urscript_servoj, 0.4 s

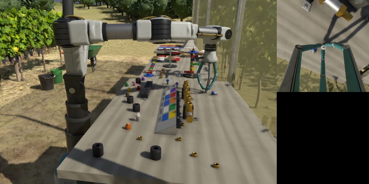R joints 97 8 -100 39 -81 85 129, 724 -20 30, 0 0 -100, 15 99 0, 14, tips 0 -11 199, 13 7 199, -12 7 199. Torso joints 299. Base. Camera 328 -1156 387, 2 95 -31, 100 -2 0
servoj([1.6889, 0.1410, -1.7521, 0.6749, -1.4159, 1.4904, 2.2506])
rq_move(234)
set_thumb([0.000, -0.011, 0.199])
set_index([0.013, 0.007, 0.199])
set_middle([-0.012, 0.007, 0.199])
set_torso([0.299])
set_base([0.000, 0.000, 0.0000])

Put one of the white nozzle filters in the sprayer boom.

servoj([1.7326, 0.1789, -1.7397, 0.7488, -1.4079, 1.5250, 2.2418])
rq_move(255)
set_thumb([0.000, -0.004, 0.197])
set_index([0.002, 0.002, 0.196])
set_middle([-0.002, 0.000, 0.195])
